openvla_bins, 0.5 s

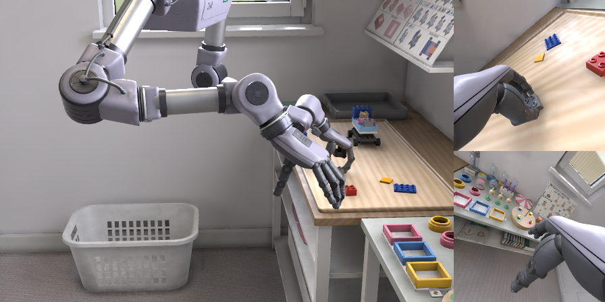R 156 84 1176, 1 94 34, 95 9 -29, 96, tips 15 -12 123, 26 105 124, 5 106 125, -16 106 122, -40 102 103. L 353 56 1920, 1 94 34, -99 5 -10, 26, tips 15 -25 124, 22 -66 125, 5 -65 125, -11 -40 64, -27 -38 58. Base. Camera 732, -1 -94 -34

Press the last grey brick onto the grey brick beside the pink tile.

128 128 128 128 128 128 255 128 128 128 128 128 128 128 128 128 128 128 128 128 128 128 137 95 134 128 128 128 27 128 125 125 127 132 126 128 131 126 128 128 125 128 128 126 128 128 128
